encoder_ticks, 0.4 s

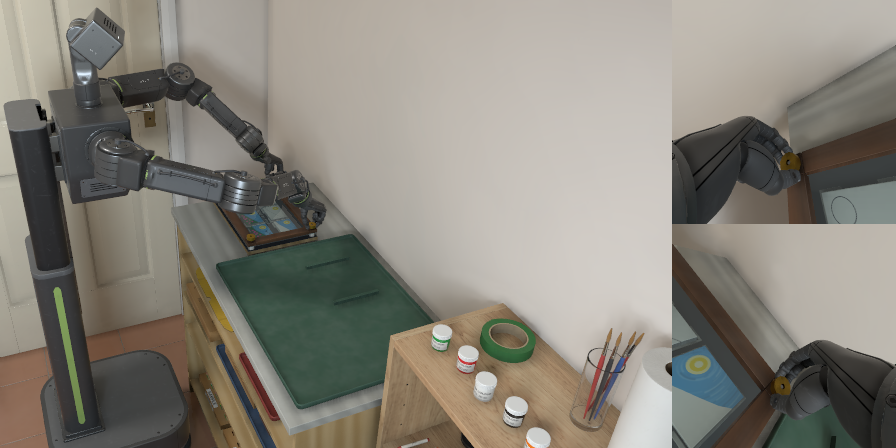R joints 80 34 -103 78 57 -42 48, 637 -152 893, -2 -1 -100, 97 24 -2, 17, tips 11 26 104, 20 55 104, 5 56 105, -8 34 51, -18 33 46. L joints 92 24 -124 79 55 -55 99, 636 159 894, -1 0 -100, -93 -37 0, 17, tips 14 -24 104, 19 -55 105, 4 -52 104, -8 -34 50, -18 -33 45. Torso joints 770. Base. Camera -143 -1773 2000, 40 75 -52, 90 -44 6
2954,2439,878,2936,2697,1573,2597,17,11,26,104,20,55,104,5,56,105,-8,34,51,-18,33,46,3095,2319,636,2943,2674,1420,3169,17,14,-24,104,19,-55,105,4,-52,104,-8,-34,50,-18,-33,45,770,0,0,2048

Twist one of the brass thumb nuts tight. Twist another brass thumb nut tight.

2933,2412,911,2957,2558,1419,2879,2,16,51,92,18,41,99,4,41,98,-8,35,48,-18,34,44,3098,2404,635,2960,2716,1681,2779,3,13,-34,102,19,-51,104,5,-51,104,-8,-34,48,-18,-34,44,769,0,0,2048
